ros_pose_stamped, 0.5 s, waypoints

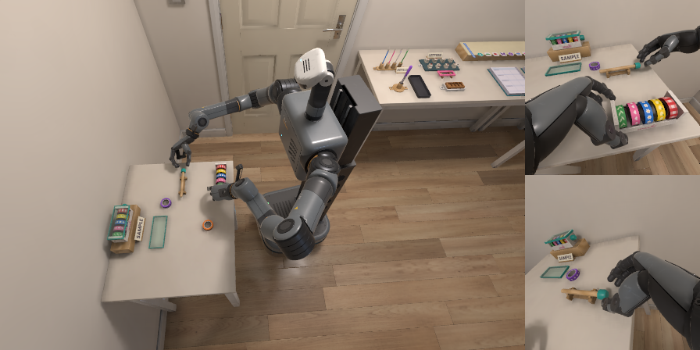R 583 -145 39, 10 82 -57, 97 -21 -14, 34, tips 17 22 123, 26 73 125, 6 73 124, -13 40 66. L 436 30 40, -8 -49 -87, -100 5 6, 47, tips 17 -3 123, 27 -89 125, 6 -44 75, -13 -40 66. Base. Camera 439 606 1105, -16 -48 -86, -96 27 3
right_pose: {position: {x: 0.5833, y: -0.1455, z: 0.0390}, orientation: {x: -0.709, y: -0.530, z: -0.321, w: 0.337}}
right_gripper: {position: 0.0341}
right_thumb: {thumb_x: 0.0170, thumb_y: 0.0224, thumb_z: 0.1231}
right_index: {index_x: 0.0259, index_y: 0.0727, index_z: 0.1246}
right_middle: {middle_x: 0.0056, middle_y: 0.0733, middle_z: 0.1240}
right_ring: {ring_x: -0.0131, ring_y: 0.0405, ring_z: 0.0664}
left_pose: {position: {x: 0.4359, y: 0.0297, z: 0.0396}, orientation: {x: 0.672, y: -0.695, z: 0.154, w: 0.205}}
left_gripper: {position: 0.0470}
left_thumb: {thumb_x: 0.0166, thumb_y: -0.0032, thumb_z: 0.1235}
left_index: {index_x: 0.0274, index_y: -0.0894, index_z: 0.1252}
left_middle: {middle_x: 0.0056, middle_y: -0.0439, middle_z: 0.0747}
left_ring: {ring_x: -0.0131, ring_y: -0.0398, ring_z: 0.0663}
base: {forward: 0.0000, left: 0.0000, turn_left: 0.000}

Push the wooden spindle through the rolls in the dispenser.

right_pose: {position: {x: 0.5852, y: -0.1212, z: 0.0249}, orientation: {x: -0.708, y: -0.532, z: -0.319, w: 0.338}}
right_gripper: {position: 0.0237}
right_thumb: {thumb_x: 0.0170, thumb_y: 0.0263, thumb_z: 0.1231}
right_index: {index_x: 0.0254, index_y: 0.0667, index_z: 0.1241}
right_middle: {middle_x: 0.0056, middle_y: 0.0664, middle_z: 0.1243}
right_ring: {ring_x: -0.0131, ring_y: 0.0405, ring_z: 0.0673}
left_pose: {position: {x: 0.4335, y: 0.0162, z: 0.0180}, orientation: {x: 0.670, y: -0.697, z: 0.154, w: 0.206}}
left_gripper: {position: 0.0159}
left_thumb: {thumb_x: 0.0166, thumb_y: -0.0179, thumb_z: 0.1235}
left_index: {index_x: 0.0260, index_y: -0.0741, index_z: 0.1252}
left_middle: {middle_x: 0.0056, middle_y: -0.0439, middle_z: 0.0748}
left_ring: {ring_x: -0.0132, ring_y: -0.0406, ring_z: 0.0656}
base: {forward: 0.0001, left: 0.0000, turn_left: 0.000}
